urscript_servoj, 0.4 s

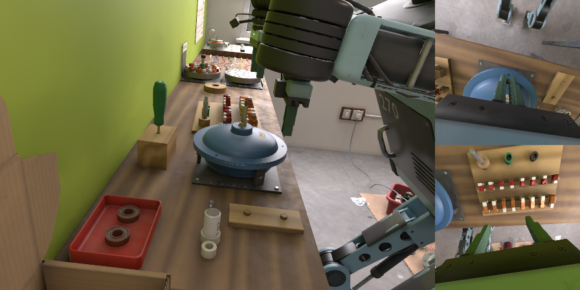R joints 151 72 -109 125 -76 93 42, 399 -335 183, 0 0 -100, 16 -99 0, 75. L joints 127 7 -94 116 -84 84 -72, 335 -37 115, 0 -1 -100, -1 100 -1, 8. Torso joints 375. Base. Camera 484 689 387, 1 -91 -42, -99 -5 9
servoj([2.6280, 1.2507, -1.9051, 2.1765, -1.3238, 1.6280, 0.7401]) # right
rq_move(82) # right
servoj([2.2207, 0.1294, -1.6320, 2.0256, -1.4727, 1.4656, -1.2480]) # left
rq_move(237) # left
set_torso([0.375])
set_base([0.000, 0.000, 0.0000])

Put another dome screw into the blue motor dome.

servoj([2.1983, 0.1374, -1.6575, 2.0371, -1.5058, 1.4497, -1.2444]) # left
rq_move(255) # left
